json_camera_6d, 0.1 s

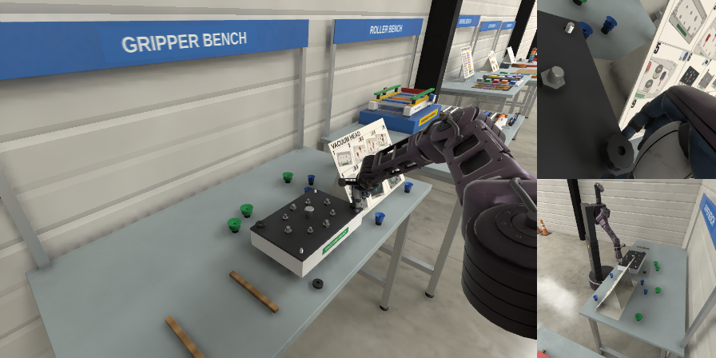R 281 84 922, 3 88 47, 12 -47 88, 23, tips 12 15 104, 13 64 105, 5 36 63, -8 34 55, -18 33 50. Base. Camera 635, -3 -88 -47
{"arm": {"position": [0.281, 0.084, 0.922], "rotation": [-0.992, -0.033, 0.118, 0.120, -0.468, 0.875], "gripper": 0.023, "thumb": [0.012, 0.015, 0.104], "index": [0.013, 0.064, 0.105], "middle": [0.005, 0.036, 0.063], "ring": [-0.008, 0.034, 0.055], "little": [-0.018, 0.033, 0.050]}, "base": [0.000, 0.000, 0.000]}

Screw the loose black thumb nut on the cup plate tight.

{"arm": {"position": [0.281, 0.084, 0.922], "rotation": [-0.991, -0.038, 0.125, 0.128, -0.467, 0.875], "gripper": 0.017, "thumb": [0.013, 0.019, 0.104], "index": [0.013, 0.060, 0.105], "middle": [0.005, 0.036, 0.063], "ring": [-0.008, 0.034, 0.055], "little": [-0.018, 0.033, 0.049]}, "base": [0.000, 0.000, 0.000]}
